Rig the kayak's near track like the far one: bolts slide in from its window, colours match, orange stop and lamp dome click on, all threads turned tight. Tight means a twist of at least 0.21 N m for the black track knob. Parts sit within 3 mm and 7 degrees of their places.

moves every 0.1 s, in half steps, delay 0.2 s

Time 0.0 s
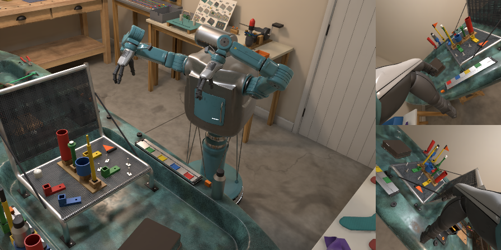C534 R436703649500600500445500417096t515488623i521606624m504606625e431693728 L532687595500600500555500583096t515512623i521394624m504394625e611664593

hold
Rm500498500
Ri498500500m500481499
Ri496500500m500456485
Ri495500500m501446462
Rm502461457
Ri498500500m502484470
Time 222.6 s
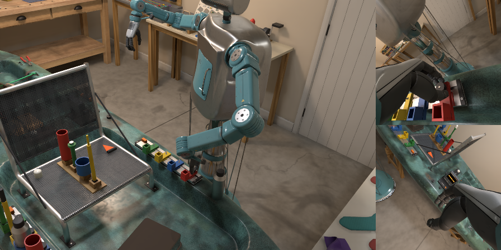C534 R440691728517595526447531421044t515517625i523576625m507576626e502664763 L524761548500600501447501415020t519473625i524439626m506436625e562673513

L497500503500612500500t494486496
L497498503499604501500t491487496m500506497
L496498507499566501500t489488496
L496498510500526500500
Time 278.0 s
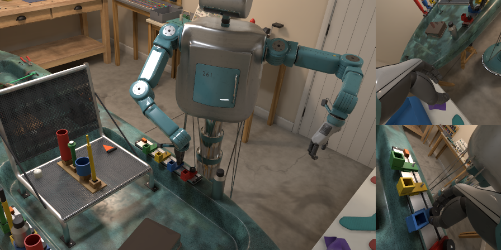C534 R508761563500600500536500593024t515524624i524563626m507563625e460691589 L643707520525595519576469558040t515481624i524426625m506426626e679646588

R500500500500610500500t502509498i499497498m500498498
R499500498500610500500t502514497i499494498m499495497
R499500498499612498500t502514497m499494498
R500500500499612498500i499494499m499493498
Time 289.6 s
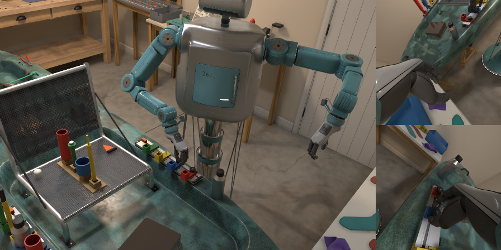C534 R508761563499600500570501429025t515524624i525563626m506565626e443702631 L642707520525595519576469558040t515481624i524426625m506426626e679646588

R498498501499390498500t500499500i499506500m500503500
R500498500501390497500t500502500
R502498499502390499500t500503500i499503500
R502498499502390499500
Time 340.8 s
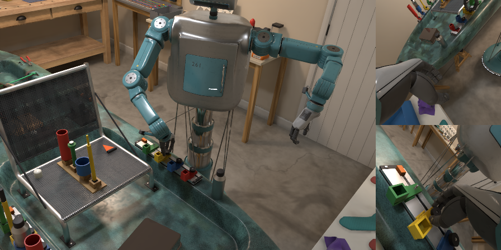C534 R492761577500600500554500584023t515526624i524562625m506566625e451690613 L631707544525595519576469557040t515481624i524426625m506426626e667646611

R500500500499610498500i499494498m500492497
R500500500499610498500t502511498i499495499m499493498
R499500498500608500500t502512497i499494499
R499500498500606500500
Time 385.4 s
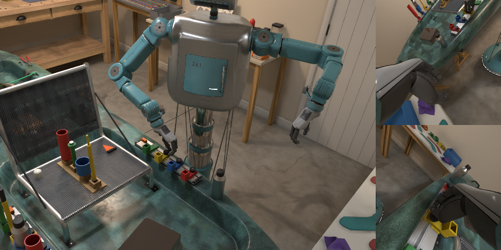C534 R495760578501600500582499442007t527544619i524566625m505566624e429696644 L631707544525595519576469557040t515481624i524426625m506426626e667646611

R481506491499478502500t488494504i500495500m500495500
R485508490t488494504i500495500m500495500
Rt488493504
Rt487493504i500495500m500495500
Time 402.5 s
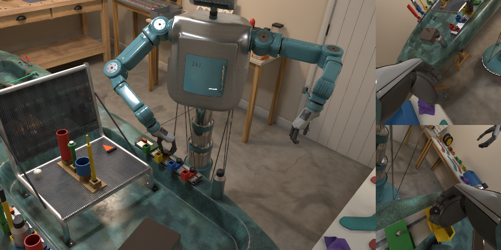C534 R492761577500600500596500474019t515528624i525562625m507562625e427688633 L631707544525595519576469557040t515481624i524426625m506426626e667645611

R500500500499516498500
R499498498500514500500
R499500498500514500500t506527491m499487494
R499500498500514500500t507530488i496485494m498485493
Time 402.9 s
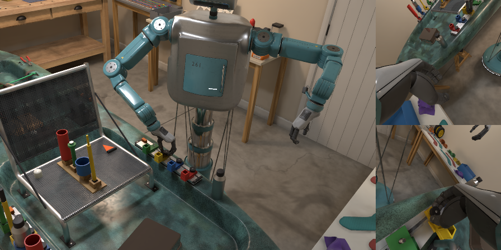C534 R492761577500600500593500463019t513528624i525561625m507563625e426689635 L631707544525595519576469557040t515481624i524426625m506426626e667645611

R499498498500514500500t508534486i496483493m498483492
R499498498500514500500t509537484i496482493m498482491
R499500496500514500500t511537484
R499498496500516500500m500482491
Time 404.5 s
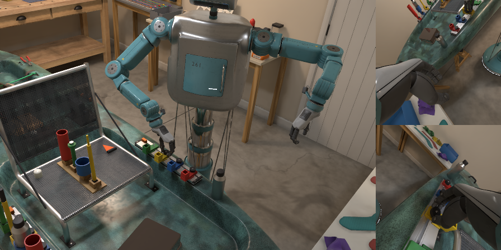C534 R492761578500600499571499430017t508529623i525559625m507563625e427694644 L631707544525595519576469557040t515481624i524426625m506426626e667645611

hold
R496498495501510502500
R496498495501514502500t521538482
R496498495500516500500
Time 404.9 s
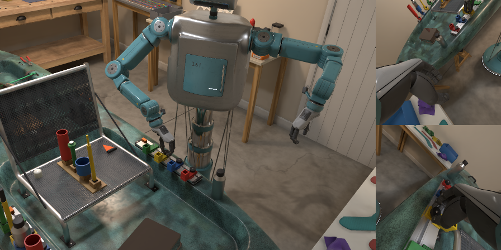C534 R492761578500600499571499430017t509529623i524560625m505563625e427694644 L631707544525595519576469557040t515481624i524426625m506426626e667645611

R496500495500518500500
R497500497500516500500
R497498497500514500500
Rt521538481
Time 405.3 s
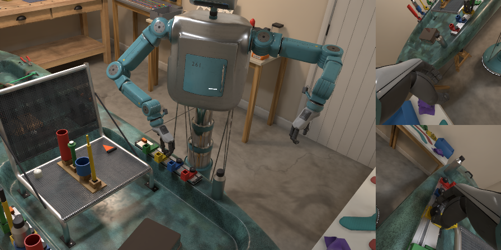C534 R492761577500600500564500423017t510529624i524560625m505563625e428696646 L631707544525595519576469557040t515481624i524426625m506426626e667645611

hold
hold
Rt512521494i498490496m500490496
Rt499500500i500499500m500499500
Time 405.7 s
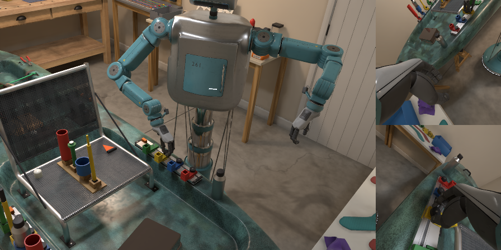C534 R492761577501600500561500421018t511529624i524560625m505563625e429697647 L631707544525595519576469557040t515481624i524426625m506426626e667645611

Rt499499500i500501500m500501500
Rt500499500i499502500m500502500
Rt501499500i499501500m500502500
Rt500498500i499502500m500503500
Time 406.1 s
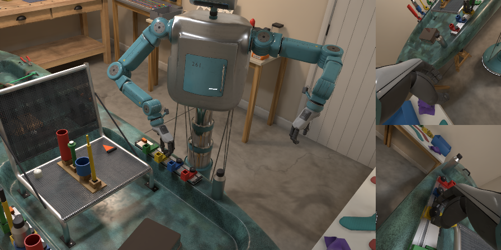C534 R492761577500600500560500420022t509526624i525563626m505564625e429697647 L631707544525595519576469557040t515481624i524426625m506426626e667645611

Rt502493500i500509500m500508500
Rt504492500i500513499m501509500
Rt504495500i500509500
Rt503499500i500503500
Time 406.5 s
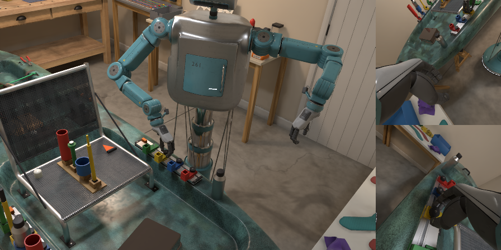C534 R492761577500600500560500420036t512520624i524571625m505572625e429697647 L631707544525595519576469557040t515481624i524426625m506426626e667645611

hold
hold
R500492500
R500476500
R495454497500504500500t500495500i500505500m500505500
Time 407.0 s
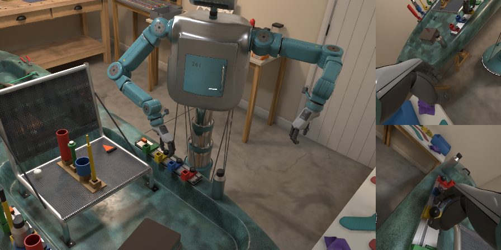C534 R492760577500600500560500420040t515519624i524575625m506574625e429697647 L631707544525595519576469557040t515481624i524426625m506426626e667645611

R490434494500512500500t500489500i500511500m500511500
R478422488500518500500t500485500i500515500m500515500
R462414477500522500500t501486500i500513500m500514500e473468491
R448412469499522498500
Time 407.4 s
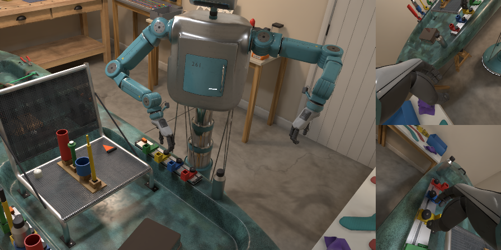C534 R491750576500600500555499417056t515512624i524583626m506582626e426695647 L631707544525595519576469557040t515481624i524426625m506426626e667645611

R440418465499522498500
R435424462502520499500
R433426461502520499500
R428430458499520498500
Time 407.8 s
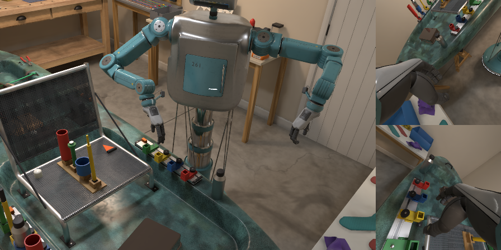C534 R479732569501600499541499409077t515501624i524593626m506593626e420687646 L631707544525595519576469557040t515481624i524426625m506426626e667646611

R425434457499518498500
R423436455500518500500
R421438454500518500500
R421442454500518500500
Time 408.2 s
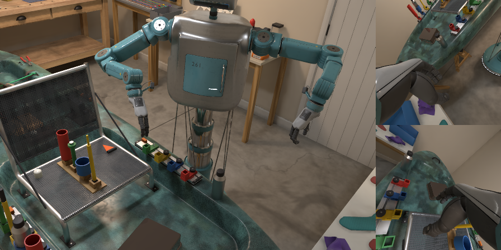C534 R461715559502600499526499403078t515500624i524593626m506593626e415677643 L631707544525595519576469557040t515481624i524426625m506426626e667646611

R419446454500518500500
R416450453498518501500
R414454452498518501500
R414458452500518500500
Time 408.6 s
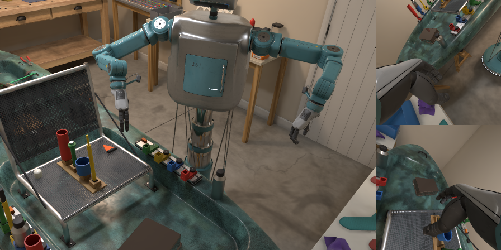C534 R444703549503600499512498401078t515500624i524593626m506593626e413671639 L631707544525595519576469557040t515481624i524426625m506426626e667646611

R411464450500518500500
R407474451498520501500
R405484452498520501500
R408504455498520501500
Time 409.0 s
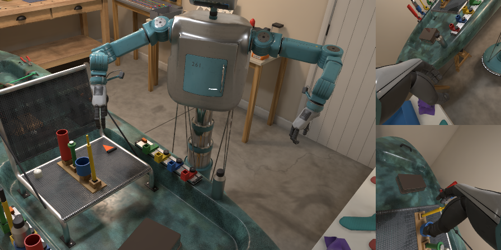C534 R424695538503600498499498400078t515500624i524593626m506593626e415667632 L631707544525595519576469557040t515481624i524426625m506426626e667646611

R416528459498520501500
R432558471498520501500
R454584486498516501500
R477604500498512501500
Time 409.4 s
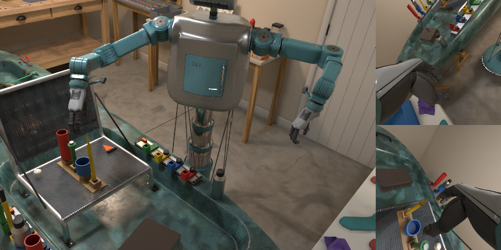C534 R407700530504600497484498401078t515500624i524593626m506594626e419666625 L631707544525595519576469557040t515481624i524426625m506426626e667646611

R496608507
R508606512499504502500e507538517
R514600513
R513582511500502500500
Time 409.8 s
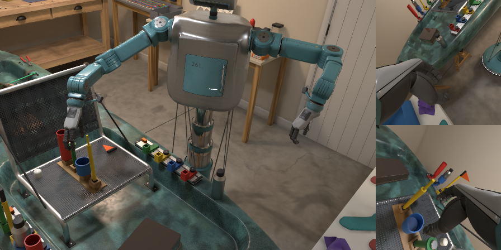C534 R404720531504600496479497402078t515500624i524593626m506594626e421672626 L631707544525595519576469557040t515481624i524426625m506426626e667646611

R510560507
R505534503
R502514501
hold
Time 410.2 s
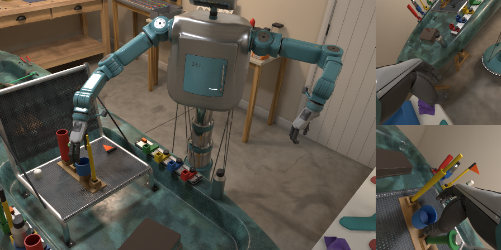C534 R406735533504600496477497403078t515500624i524593626m506594626e423679628 L631707544525595519576469557040t515481624i524426625m506426626e667645611

hold
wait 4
R499514498
R501530496
R501540498
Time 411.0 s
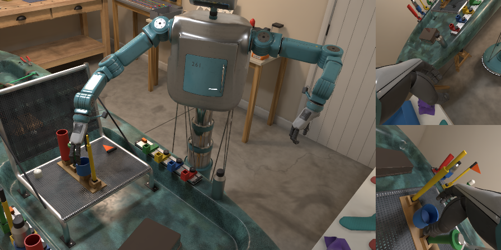C534 R407736533504600496477497403078t515500624i524593626m506594626e423679628 L631707544525595519576469557040t515481624i524426625m506426626e667645611

R501542498501500502500
R502538499
R500528500
R500514500
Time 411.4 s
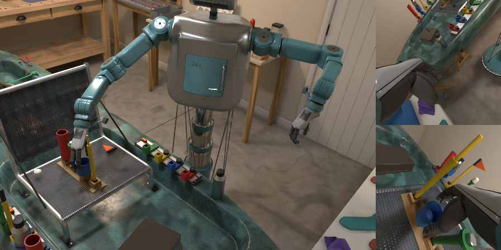C534 R407745532503600497477497403078t515500624i524593626m506594626e427682625 L631707544525595519576469557040t515481624i524426625m506426626e667646611

R500504500
hold
Rt500503500i500498500m500498500
Rt500505500i500496500m500495500
Rt500505500i500496500
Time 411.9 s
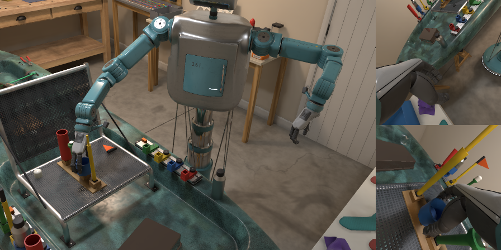C534 R407748532503600497477497403077t515501624i524592626m506593626e428683625 L631707544525595519576469557040t515481624i524426625m506426626e667645611

Rt500505500i500496500m500495500
Rt499505500i500496500m500495500
Rt499505500i500496500m500495500
Rt500505500i500496500m500495500
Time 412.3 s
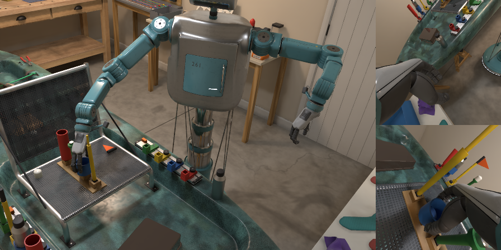C534 R407748532503600497477497403065t515507624i524587626m506587626e428683625 L631707544525595519576469557040t515481624i524426625m506426626e667645611

Rt500504500i500495500m500495500
Rt500499500i500495500m500495500
Rt500499500i500495500m501500500
Rt500505500i500499500m500499499
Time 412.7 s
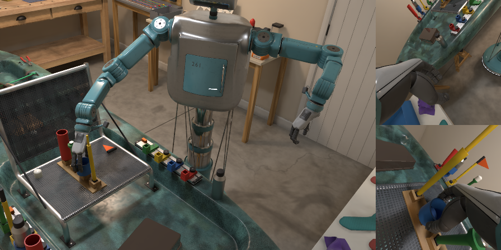C534 R407747532503600497477497403057t515510624i524582626m506582626e428683625 L631707544525595519576469557040t515481624i524426625m506426626e667645611

Rt501512500i499499500m500497499
R500498500t501516499i499497500m500494499
R500488500i499495500
R498474501i500493499m500492498
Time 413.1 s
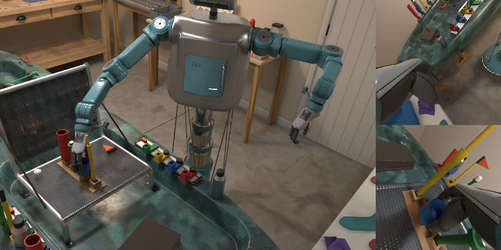C534 R407747532503600497477497403056t515511625i524582626m506582625e428683625 L631707544525595519576469557040t515481624i524426625m506426626e667645611

R498464501
R498458501m500492499
R498462501
R499468502
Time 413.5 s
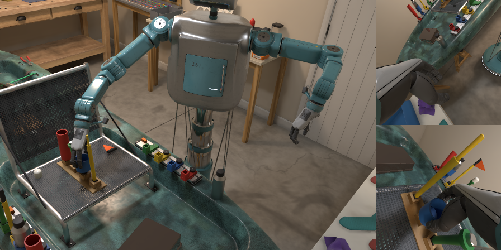C534 R407742532503600497477497403055t515511625i524581625m506581625e426681626 L631707544525595519576469557040t515481624i524426625m506426626e667645611

R500482500
hold
R500500500
hold
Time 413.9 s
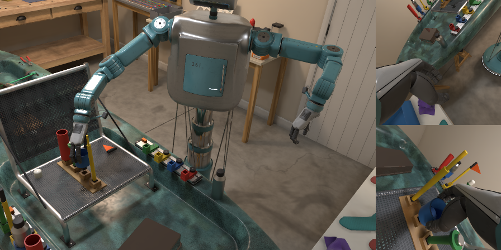C534 R406736532503600497477497403055t515511625i524581625m506581625e424680628 L631707544525595519576469557040t515481624i524426625m506426626e667645611

R500496500
R500484500
R501466502499500498500
R501442504501500498500
R502420506501500498500
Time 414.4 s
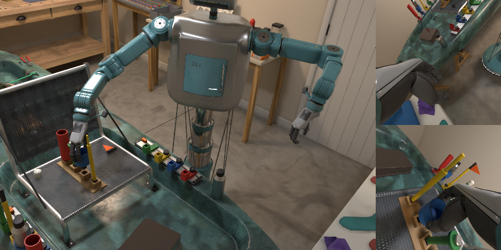C534 R406733533503600496477497403055t515511625i524581625m506581625e423679628 L631707544525595519576469557040t515481624i524426625m506426626e667645611

R506406513501500496500e471464516
R512400520501500496500e469462521
R521404529503500495500
R529410537502500493500
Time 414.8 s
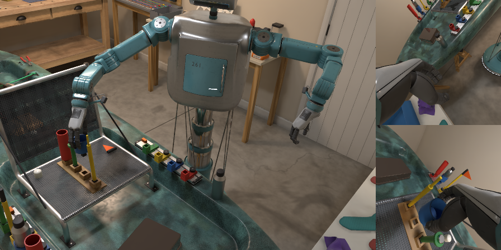C534 R407717534505600497477498403055t515511625i524581625m506581625e419674631 L631707544525595519576469557040t515481624i524426625m506426626e667645611

R546424545502500491500
R562442551502500491500
R579466551502502491500
R588488546502502491500
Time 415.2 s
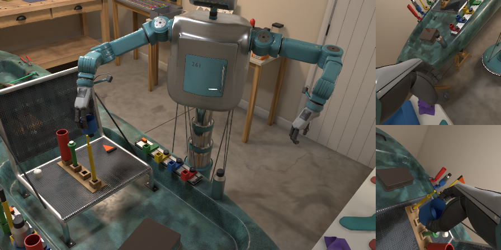C534 R418697544510599498477500403055t515511625i524581625m506581625e412667639 L631707544525595519576469557040t515481624i524426625m506426626e667646611

R594508538504500491500
R598520531504500491500
R600528524502500491500
R599534518502500491500
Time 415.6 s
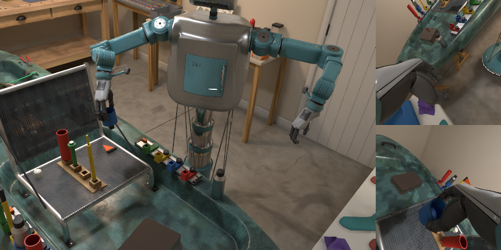C534 R438697553516599499476503403055t515511625i524581625m506581625e411669643 L631707544525595519576469557040t515481624i524426625m506426626e667646611

R597540512502500493500
R596544508502500493500e526534476
R595544505500500494500e530536473
R592548501500500494500
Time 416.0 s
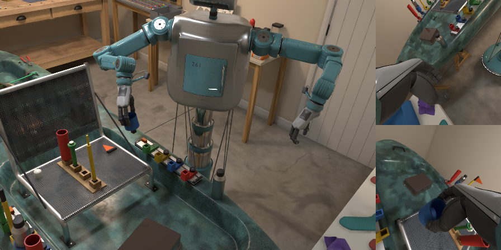C534 R456705556520598500476505403055t515511625i524581625m506581625e414674641 L631707544525595519576469557040t515481624i524426625m506426626e667646611

R589554498502500493500
R586556495
R583562493501500496500
R579566492500500494500
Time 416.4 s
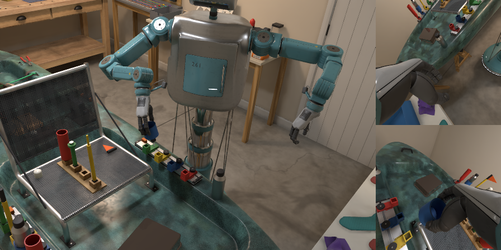C534 R476715556525597501476507403055t515511625i524581625m506581625e422683635 L631707544525595519576469557040t515481624i524426625m506426626e667646611

R564570492500500492500
R548570493500500494500
R529558494501500496500
R513540496t499514499i499494500
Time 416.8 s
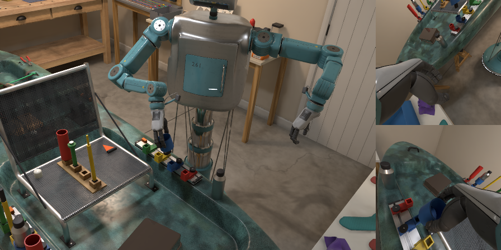C534 R491730554529596502476509403055t515511625i524581625m506581625e433693631 L631707544525595519576469557040t515481624i524426625m506426626e667646611

R504522499
hold
hold
hold
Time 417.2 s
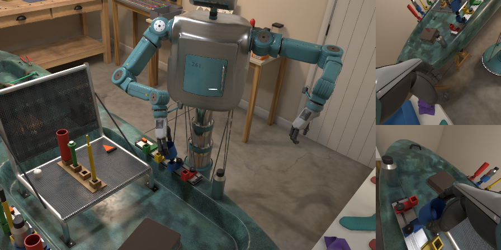C534 R495738554530595502476509403055t514511625i524581626m506582625e437697632 L631707544525595519576469557040t515481624i524426625m506426626e667646611

hold
hold
Rt502514498
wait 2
R498508501499500498500
R498516499497500497500
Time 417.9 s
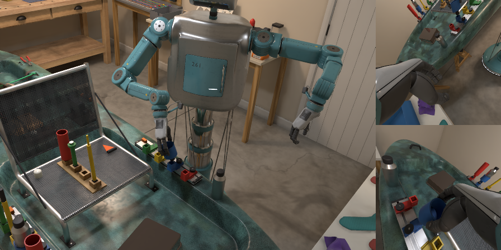C534 R494738554530595502476509403055t515511624i524581626m506582625e437697632 L631707544525595519576469557040t515481624i524426625m506426626e667646611

R498516499497500497500
R498512499
R494508500e492494500
R487504499e488492501
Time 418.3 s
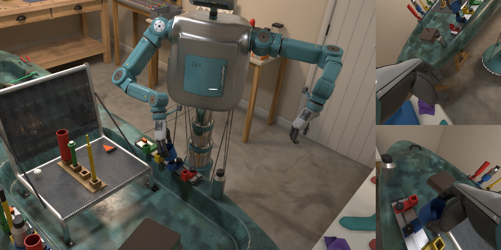C534 R494741553532595501477508403055t515511624i524581626m506582625e437698633 L631707544525595519576469557040t515481624i524426625m506426626e667646611

R484502500501500502500
R488502501499500504500
R499502502499498511500
R509502502500498516500
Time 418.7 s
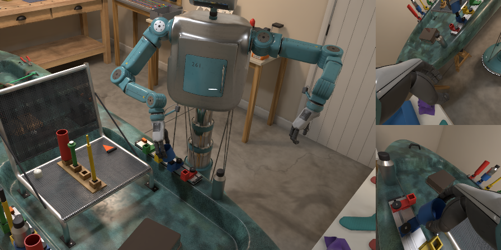C534 R491741554531595500477508403055t515512624i524581626m506582626e435697634 L631707544525595519576469557040t515481624i524426625m506426626e667646611

R513502501501500518500
R515504500499502519500
R517506501499500519500
R519506501500500521500
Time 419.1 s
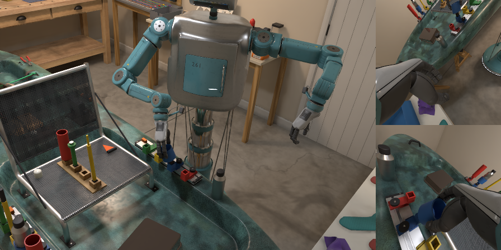C534 R493742554520598500476505403055t516512624i524582626m506582626e438698631 L631707544525595519576469557040t515481624i524426625m506426626e667646611

R519508501502500520500
R521512500501500518500
R519516501500502515500
R517520501499502511500
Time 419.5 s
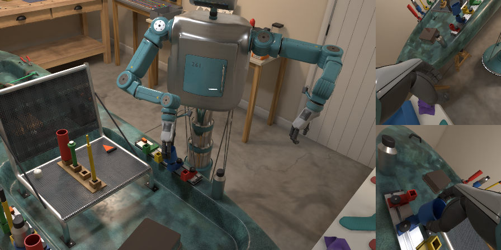C534 R496743554506600500476501403055t515512624i524582626m506582626e444699627 L631707544525595519576469557040t515481624i524426625m506426626e667646611

R511518501
R504514501501500502500
hold
hold
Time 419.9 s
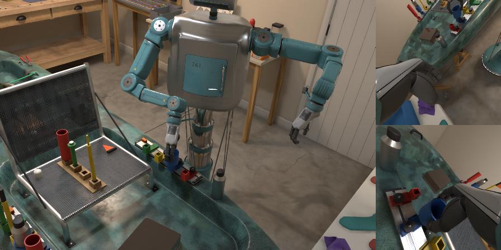C534 R499747554499600499475499403055t515512624i524582626m506582626e449701625 L631707544525595519576469557040t515481624i524426625m506426626e667646611

hold
Rt500507500i499497500m500496500
Rt500499500i500499500m500499500
Ri500501500m500501500
Rt500499500i500502500m500502500
Rt500498500i500502500m500502500
Rt500497500i500503500m500503500
Rt500493500i500508500m500507500
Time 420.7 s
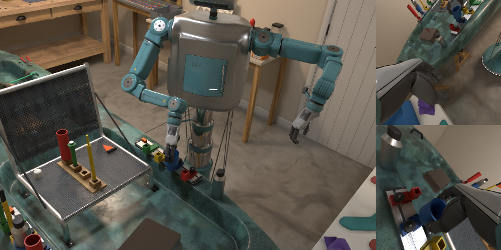C534 R499747554499600499475499403059t515510624i524583626m506584626e449701625 L631707544525595519576469557040t515481624i524426625m506426626e667646611

Ri500506500
hold
hold
R500492500
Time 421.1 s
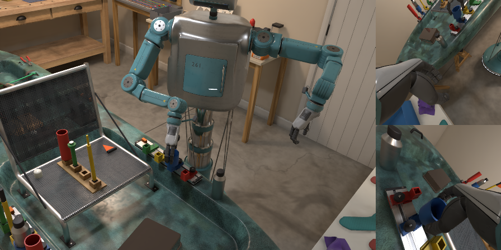C534 R499747554499600500475499403071t515504624i524590626m506590626e449701625 L631707544525595519576469557040t515481624i524426625m506426626e667646611

R500476500
R500458500t500504500i500497499m500495499
R500442500500502500500e493482483
R487432499500504500500t500502500i500501500m500500499e485478483
